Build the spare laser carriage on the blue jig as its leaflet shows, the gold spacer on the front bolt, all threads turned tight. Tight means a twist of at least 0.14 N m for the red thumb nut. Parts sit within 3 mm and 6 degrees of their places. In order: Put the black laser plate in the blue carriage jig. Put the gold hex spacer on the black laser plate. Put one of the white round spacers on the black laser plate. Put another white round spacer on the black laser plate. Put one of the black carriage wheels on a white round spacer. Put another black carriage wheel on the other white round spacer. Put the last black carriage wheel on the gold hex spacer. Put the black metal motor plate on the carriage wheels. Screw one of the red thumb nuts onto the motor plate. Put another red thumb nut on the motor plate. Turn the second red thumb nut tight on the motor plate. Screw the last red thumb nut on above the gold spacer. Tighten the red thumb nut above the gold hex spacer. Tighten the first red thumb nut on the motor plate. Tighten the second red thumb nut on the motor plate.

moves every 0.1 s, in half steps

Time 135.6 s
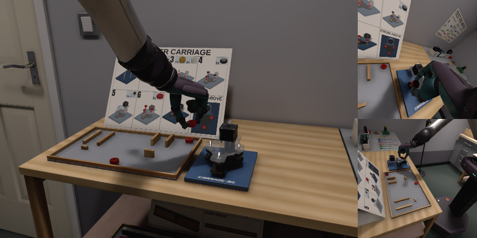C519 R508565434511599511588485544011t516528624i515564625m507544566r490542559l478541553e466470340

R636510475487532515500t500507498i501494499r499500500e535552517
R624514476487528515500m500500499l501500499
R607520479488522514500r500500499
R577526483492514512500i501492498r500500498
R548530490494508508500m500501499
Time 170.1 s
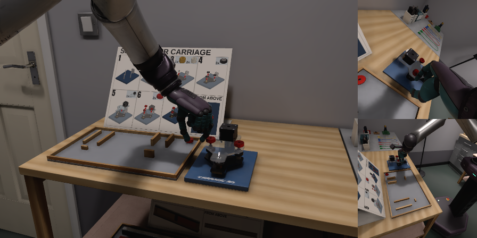C519 R507576435500600500597500476014t515524624i517563624m507545563r490543556l478542551e468481362

R495498514i498506501m500499505r500500503l500498504
R497498515t500499500i499507501r500500503
R501498516i499507501m500500502r500500502l501500502
R505500513i499507501m500500501
R508500513r500499501
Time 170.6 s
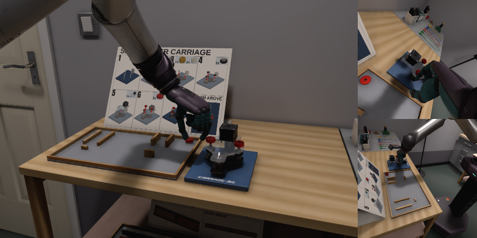C519 R507576438500600500597500476017t515523624i515567624m507544567r490542559l478540554e468483364

R509500511i500507501
R510500510
R513500506i500507501
R515500503
R516500501i500506501
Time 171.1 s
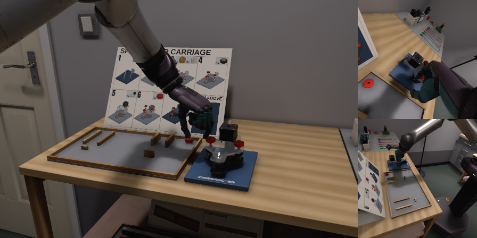C519 R509576441500600500597500476018t515523624i516569625m507544568r490541560l479540554e468484366

R517500500i500506501
R516500494
R515500489i499506501
R512498486
R511498484i499503500
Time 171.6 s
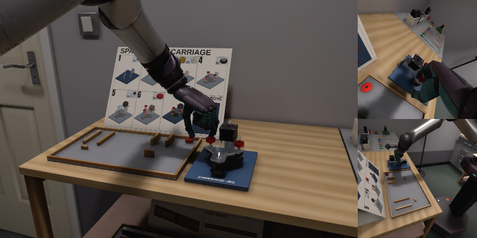C519 R511576441500600500597500477020t515523624i516572626m507544568r490541560l479540554e468485366

R509498480
R506498477i498503500
R504498473
R499498497500500500500i497503500
Ri497502500
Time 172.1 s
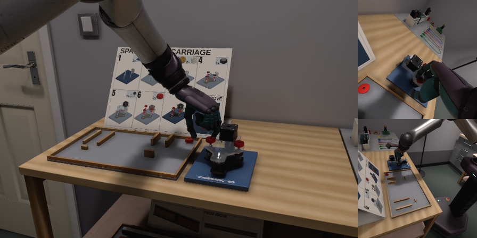C519 R512576439500600501597500478021t515523624i517575626m507544568r490541560l479540554e469484364

Ri497498500
Ri497496499
Ri498494499
Ri498494499
Ri499493499
R499498502i499492499
